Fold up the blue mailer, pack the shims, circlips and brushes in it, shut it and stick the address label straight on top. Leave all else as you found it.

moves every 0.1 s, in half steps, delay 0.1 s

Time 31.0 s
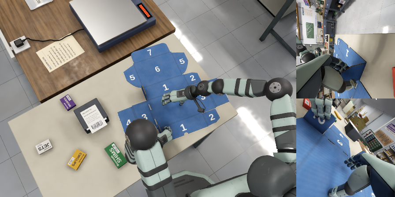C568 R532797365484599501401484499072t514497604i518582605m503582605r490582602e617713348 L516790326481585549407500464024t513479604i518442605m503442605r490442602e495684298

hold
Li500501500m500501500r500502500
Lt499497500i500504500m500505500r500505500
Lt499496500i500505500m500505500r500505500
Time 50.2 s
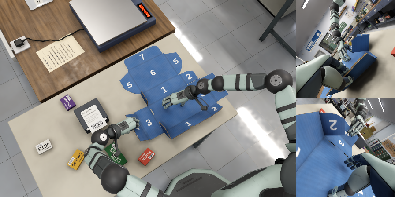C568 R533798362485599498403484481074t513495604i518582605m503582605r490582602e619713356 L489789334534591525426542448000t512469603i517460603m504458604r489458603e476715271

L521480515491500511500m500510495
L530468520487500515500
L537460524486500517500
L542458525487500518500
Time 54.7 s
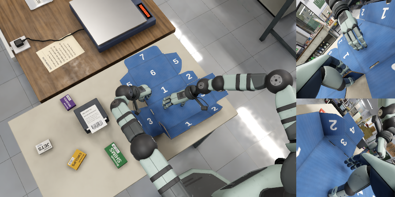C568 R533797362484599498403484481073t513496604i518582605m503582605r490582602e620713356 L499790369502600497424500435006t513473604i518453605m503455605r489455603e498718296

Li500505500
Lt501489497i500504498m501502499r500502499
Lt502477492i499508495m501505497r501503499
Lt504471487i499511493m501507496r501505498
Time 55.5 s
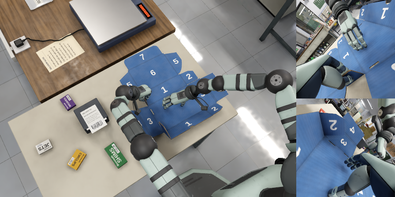C568 R533797362484599498403484481073t513496604i518582605m503582605r490582602e620713356 L499790369502600498423500436000t512469604i516460603m502457605r490455602e498719296

L497502503500498500500
hold
hold
L506496487500504500500
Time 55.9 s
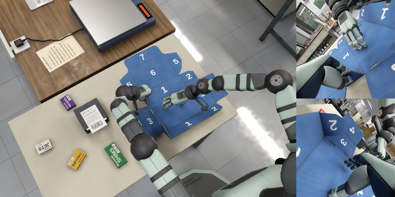C568 R533797362484599498403484481074t513495604i518582605m503582605r490582602e620713356 L499790369502600498423500436000t512469604i516460603m501457606r490455602e498719296

L516492472502508501500
L524496465508508506500
L526502464515506513500i501509496m503510494r500504498
L521506466521506515500
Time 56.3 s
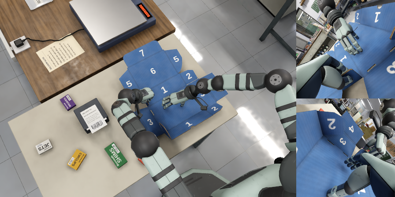C568 R533798362485599497403484481075t516495604i518582605m503582605r490582602e619713356 L502788364497600506420501440000t510469604i517459603m501458605r490457601e501704296

L518510470526506519500
Rt496514501 L518516473527504521500t506475488r500502500e530454499
Rt495514501 L518522473526504519500
L518532470520504517500
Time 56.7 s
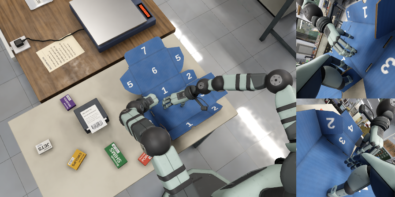C568 R533797362485599498403484481073t515496604i518582605m503582605r490582602e619713356 L504788360482594528417501444000t511469604i521460604m502459604r489457601e507693295

L516542466514506512500
L513554469t505475488m502506497r501503499
Rt496513501 L511560475497502500500
L503546487
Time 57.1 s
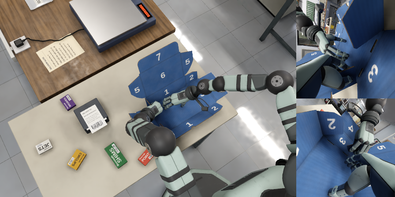C568 R533797361484599498403484481072t513497604i518582605m503582605r490582602e620714356 L508794354478591536416501446000t510469603i521459604m502459604r490458601e509694296

hold
L495520503
hold
hold
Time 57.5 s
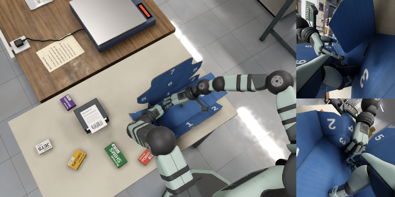C568 R533797361484599498403484481072t513497604i518582605m503582605r490582602e620713356 L508796354478591536416500446000t511468603i522459604m502458604r490458602e509695297

L493520505t507468482i494515491m502510495r501504498
L493524505t507466480i494516490
Rt497512501 L493526505i495517490
L490526505t507467480r500503499
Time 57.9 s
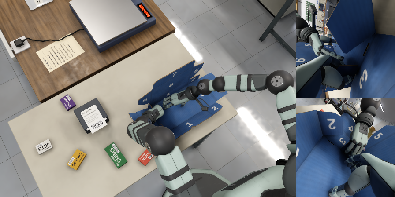C568 R534797361484599498403484481072t513497604i518582605m503582605r490582602e620714356 L509797354478591536415500447000t511467603i518458604m503458604r490458601e509695297

L490526505
hold
R502542504
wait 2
R498514506497500503500t498512501 L490528505
R500518503498500506500 L490530505
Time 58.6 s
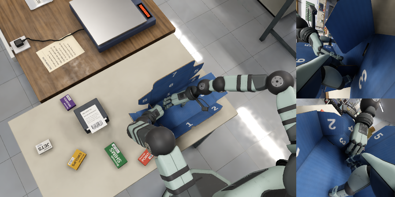C568 R534797361485599498403485481071t513499604i518582605m503582605r490582602e619713356 L509797354478591536415501447000t510467603i518457604m504458604r490458601e509696297

R499510502t499508501
R508500499499504504500 L492528503
R516482500499512502500t501503501
R527466502498518499500t501496500
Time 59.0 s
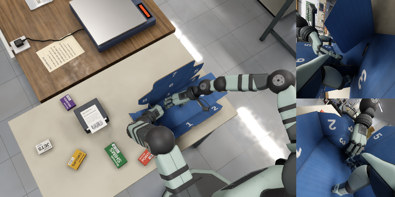C568 R535797361483599498403483483061t511508606i518582605m503582605r490582602e623711356 L509797354478591536415501447000t510467603i518458604m504458604r490458601e509696297

R538468508497524497500t501491499
R545480518494528498500t501491499
R553490530493530496500t501493499
R558498537490532497500
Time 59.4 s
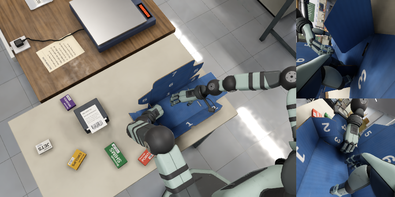C568 R544791364484599498401485503070t512500605i518582605m503582605r490582602e634705356 L508797354478591536415501447000t510467603i518458604m504458604r490458601e509696297

R563500540490534497500
R564500542490536497500e562500495
R563500540490536497500
R564500539488536495500
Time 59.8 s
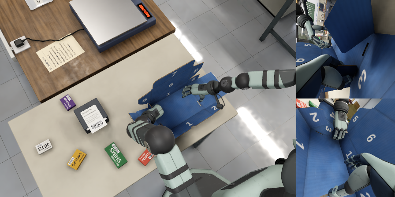C568 R559790372486599494405488530072t513497605i518582605m503582605r490582602e647705355 L508797354478591536415501447000t510467603i518458604m504458604r490458601e509696297

R563500540490536497500
R563500540490534497500
R563502540490534497500
R558500539490534497500
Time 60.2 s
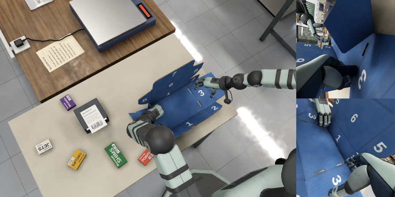C568 R573789381486599490416493554072t513497605i518582605m503582605r490582602e657704353 L508797354478591536415501447000t510467603i518458604m504458604r490458601e509696297

R546504539490528497500
R529508540491522498500
R512512544494518500500
R499514544494514500500
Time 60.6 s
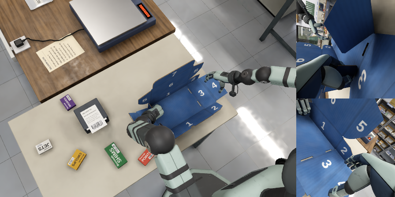C568 R583790389485598487429499571072t513497605i518582605m503582605r490582602e659705352 L509797354478591536415501447000t510467603i518458604m504458604r490458601e509696297

R494510529
hold
R496502502500500500500
hold
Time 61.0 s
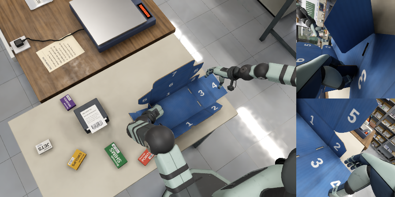C568 R583792394484598485432500574072t513497605i518582605m503582605r490582602e657706353 L509797354478591536415501447000t510467603i518458604m504458604r490458601e509696297

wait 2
R496502502
R495502503
hold
R495502503
hold
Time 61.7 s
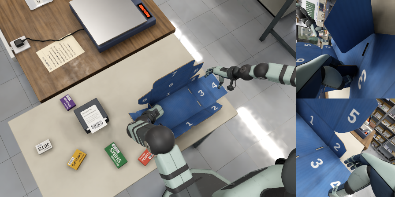C568 R582792394483598485432500574072t513497605i518582605m503582605r490582602e657706353 L508797354478591536415501447000t510467603i518458604m504458604r490458601e509696297

R496502502
R491502508t500496500i500503500m500503500r500503500
R476500522t500493499i500506499m500507500r500507500e477508509
R464498530t500494499i500506499m500507500r500507500e467510511
R460498529i500504499
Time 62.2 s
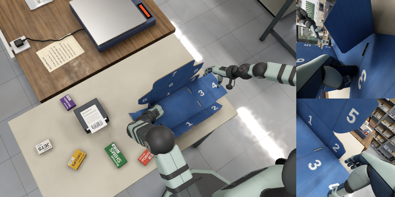C568 R579791397483597485432500574080t513492604i518586605m503587605r490587602e653707355 L509797354478591536415501447000t510467603i518458604m504458604r490458601e509696297

R462500517
R466500497
R472500481t500499500
R478500471
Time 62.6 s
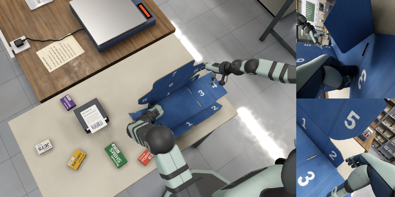C568 R572791398483597485432500574080t513490603i518589604m503589605r489590602e647707356 L508797354478591536415501447000t510467603i518458604m504458604r490458601e509696297

R489502464501500498500
R505502460504500495500
R513502454506500492500 L492524501
R508500444510500488500 L492516501
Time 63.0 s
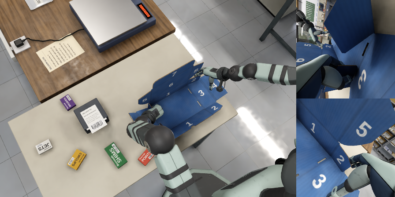C568 R572791390486598487433500574080t512489603i518590604m503589605r489590602e649704355 L508797354478591536415501447000t510467603i518458604m504458604r490458601e509696297

R497500439513500485500 L493510502
R481498439516498482500 L494508500
R464498443513498485500 L496506499
R452498451508500491500i501499500e434490504
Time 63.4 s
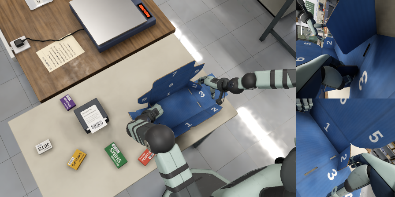C568 R570791378497600498432500574080t512489603i517589604m503589605r489590602e642698354 L508797355478591535416500447000t510467603i518457604m504458605r490458602e509695297

R445498466504500495500 L497510497
R442500482 L498518496
R441500495i501503499 L500522494
R445500506i501505498 L498526496
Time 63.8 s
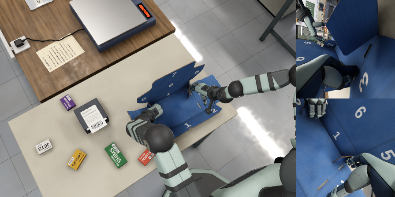C568 R559791372500600500432500574080t513489603i517585606m503589605r489590602e628698354 L508797355478591536416500446000t510467603i518457604m504458604r490458602e509695297

R458502512 L498528496
R478502507i500503499
Rm501502499
hold
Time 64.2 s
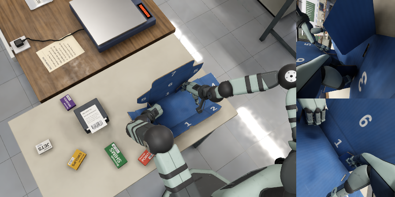C568 R552791373500600500432500574080t513489603i518587605m503588606r489590602e623699354 L508797355478590536416501446000t510467603i518457604m504458604r490458601e508696297

R500500503m501503499
hold
R500498500t500501501i500499501m500499500r500499500
R509486492t500505501i500495501m500495500r500495500
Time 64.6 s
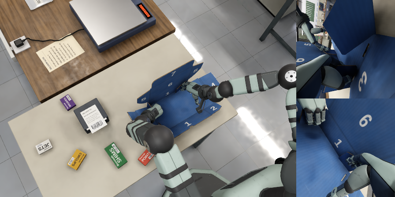C568 R552791373500600500432500574080t513489603i518589604m504588605r489590602e624699354 L508797355478590536416501446000t510467603i518457604m504458604r490458601e508696297

R524472484500502500500
R537462484500504500500t500506501i500495500m499496500r500496500
R542458491r500497500
R542462497500498500500i500499500
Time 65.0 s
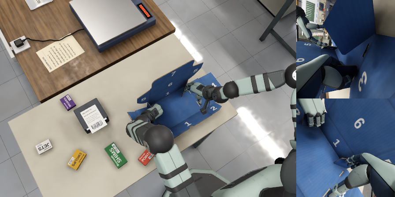C568 R558784370499600500434499575075t513495604i518582605m503583605r490584602e631693352 L508797355478590536416501446000t510467603i518457604m504458604r490458601e508696297

R541468498500494500500m500499500
R538482490500486500500r500499500e562498495
R534496479502476501500t500500499
R532506469502470504500t500503500i500496500m500498500
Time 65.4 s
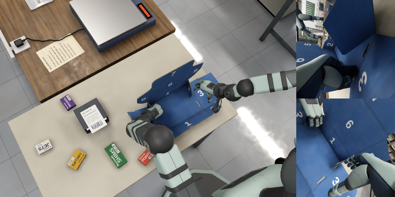C568 R567778368499600501428499569072t513497605i518582605m503582605r490582602e645691351 L508797355478590536416501446000t510467603i518457604m504458604r490458601e508696297

R531508466503466505500t500500499i500500499m501500500
R531508466503464505500t500499500i500501500
R531508466503464505500m500501500
R530510465503464505500
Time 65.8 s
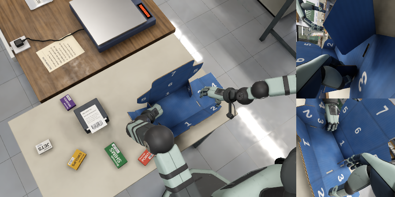C568 R574780361494600503413494549071t513497604i518581605m504581605r490582602e660697349 L508797355478590536416501446000t510467603i518457604m504458604r490458601e508696297

R529512467503466505500
R521520476505476512500
R515530486506486518500
R508536497506494521500
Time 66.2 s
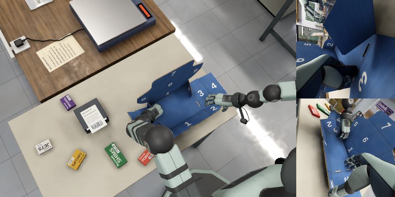C568 R580783355486599504405485529072t513497605i518582605m503582605r490582602e673706346 L508797355478590536416501446000t510467603i518457604m504458604r490458601e508696297

R502538504507500522500
R496528517507506519500
R487510528505510512500
R476492540503510508500
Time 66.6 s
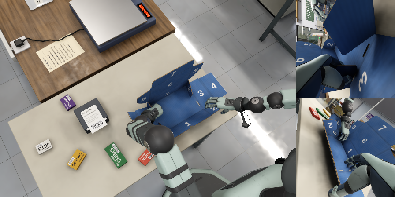C568 R580790357471595509409470529072t513497605i518582605m503582605r490582602e676714345 L508797355478590536416501446000t510467603i518457604m504458604r490458601e508696297

R470480548502510507500
R466478550
R461482543500500500500t499502500e466488518
R453486528500492500500
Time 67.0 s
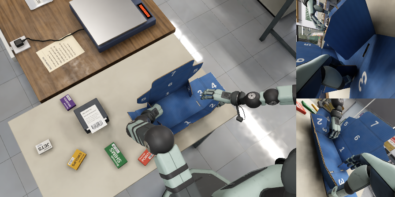C568 R574785367468594512412466533074t513495604i518582605m503582605r490582602e670712349 L508797355478590536416501446000t510467603i518457604m504458604r490458601e508696297

R448490511500488500500t499503500
R445492490500484500500t499503501
R445492472500484500500
R447498460500486500500t500503501
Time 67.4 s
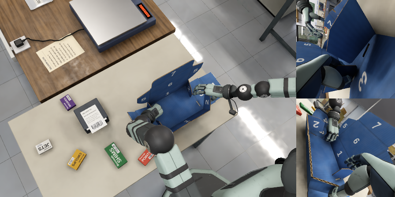C568 R563783368467594509409466525073t512496604i518582605m503582605r490582602e660710353 L508797355478591536416501446000t510467603i518457604m504458604r490458601e508696297

R450506454500486500500t501503500
R458518454500488497500
R468528451500490494500t502503500
R478532455
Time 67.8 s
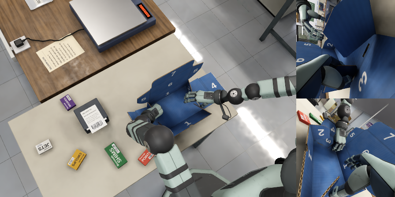C568 R554785358468595505407468516071t511498604i518582605m503582605r490582602e650710356 L508797355478591536416501446000t510467603i518457604m504458604r490458601e508696297

R487532460500498497500
R495522478t502501501
R499510492t502500501
Rt503499500
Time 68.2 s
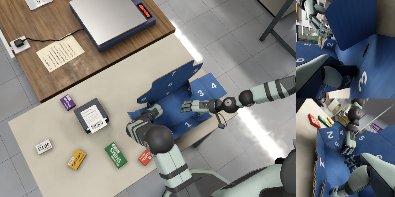C568 R551790351470595505406469514070t512499605i518582605m503582605r490582602e647712357 L508797355478591536416501446000t510467603i518457604m504458604r490458601e509696297

hold
Rt503498500
R498496506t503498500
R497486521500504500500t503497500
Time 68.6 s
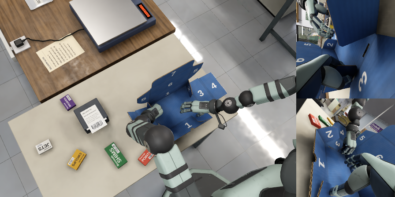C568 R552791351470595505406469514070t513499605i518582605m503582605r490582602e647712357 L508797355478591536416501446000t510467603i518457604m504458604r490458601e508696297

R497472540500510503500e514490496
R501460554502520504500t500498499e521488494
R507454559500528506500
R514452557502532507500t498500500
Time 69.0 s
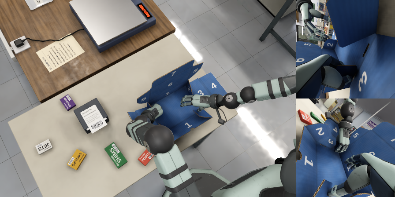C568 R552784360468594509409467524073t515496604i518582605m503582605r490582602e651709355 L508797355478591536416501446000t510467603i518457604m504458604r490458601e508696297

R520456551502530507500t498501500
R523464541502526504500
R518476528502520504500
R507488514502510501500
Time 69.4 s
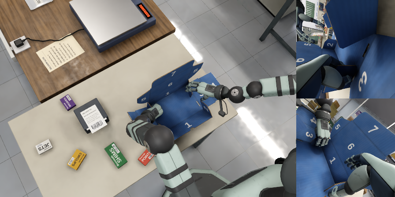C568 R557775371467593517417463542072t513497604i518582605m503582605r490582602e657706353 L508797355478590536416501446000t510467603i518457604m504458604r490458601e508696297

hold
hold
hold
hold
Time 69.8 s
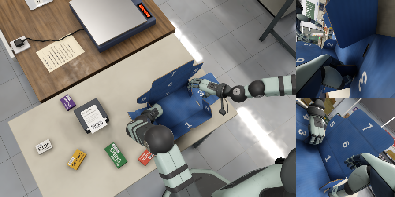C568 R557774372467593518418462544072t513497604i518582605m503582605r490582602e657705353 L508797355478591536416501446000t510467603i518457604m504458604r490458601e508696297

hold
R500502500
hold
hold
hold
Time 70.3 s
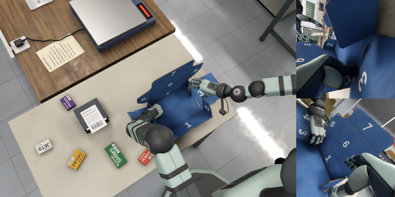C568 R558774372467593518418462544072t513497604i518582605m503582605r490582602e657705353 L508797355478590536416501446000t510467603i518457604m504458604r490458601e508696297

Rt502501501i500501500
Rt522514501i501510497m500506500r500502500
Rt544537492i502522491m500518499r499511498
Rt545558476i504529484m500532492r498523493
Rt520568463i504526482m500534486r497528487
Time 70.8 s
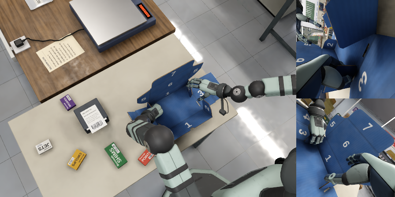C568 R558774372467593518418462544059t556530598i520603597m503601604r489594600e657705353 L508797355478590536416501446000t510467603i518457604m504458604r490458601e508696297

Rt491557465m500524486r497523486
Rt486532479m500510492
Rt487514492i500502497m500506493r499508493
Rt492505498i500502497m500505494r499506494
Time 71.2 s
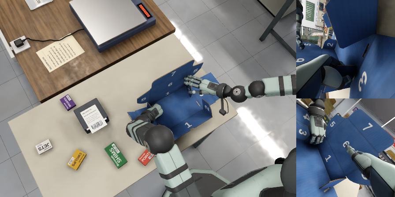C568 R557774372467593518418462544024t552585563i522618584m503625590r486618586e657705353 L508797355478590536416501446000t510467603i518457604m504458604r490458601e508696297

R501502496502496501500i500502497
R506510490505482504500
R513516485507470504500i500501499
R517518483509466505500
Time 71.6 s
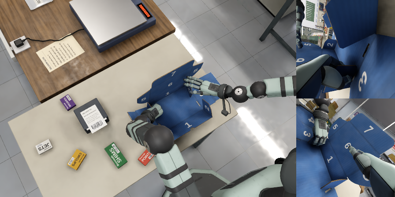C568 R559776369463591517414460532025t547587563i522620582m503629585r485622582e661708352 L508797355478591536416501446000t510467603i518457604m504458604r490458601e508696297

R514518483509464508500
R514520483509466508500
R514518483509466508500
R516518482510466506500
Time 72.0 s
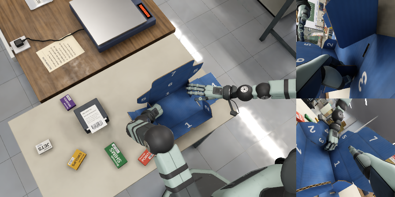C568 R563780366454588512412453506025t547587563i522620581m503629585r485622582e666713351 L508797355478590536416501446000t510467603i518457604m504458604r490458601e508696297

R513518482510466506500
R513518482508464506500
R513518482508464506500
R514518483509466505500
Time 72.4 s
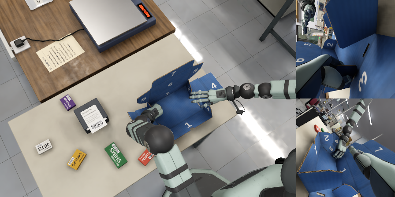C568 R566783361447585505417449479025t547587563i522620581m503629585r485622582e666715351 L508797355478590536416501446000t510467603i518457604m504458604r490458601e508696297

R514520483509466505500e493514505
R513518482508466506500e490512505
R511518483508466506500e485508505
R512518486509468505500e482508508
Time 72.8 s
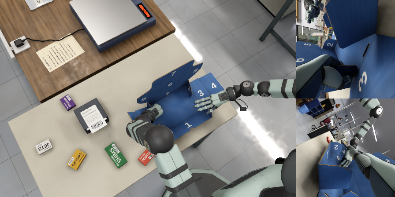C568 R569787357443582496428447455025t547587563i522620581m503629585r485622582e664717352 L508797355478590536416501446000t510467603i518457604m504458604r490458601e508696297

R505520494507472504500
R495524509506482502500
R483524523500492500500
R478518531494498498500
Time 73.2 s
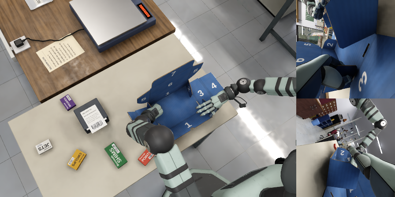C568 R569792359442581491436448443025t547587563i522620581m503629585r485622582e658721354 L508797355478590536416501446000t510467603i518457604m504458604r490458601e508696297

R476514535491500495500
R474510536487500491500
R477510536483502489500
R477518536482502487500
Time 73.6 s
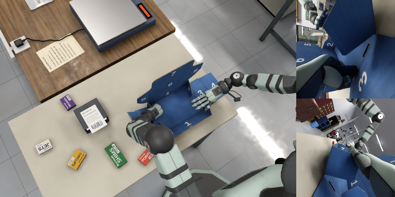C568 R564793366446582483434446448024t546588562i522620581m503629585r485622582e651725356 L508797355478590536416501446000t510467603i518457604m504458604r490458601e508696297

R479524534482500487500t501499501
R480530533482500487500
R482532527482502487500
R489532517479502487500t503498502
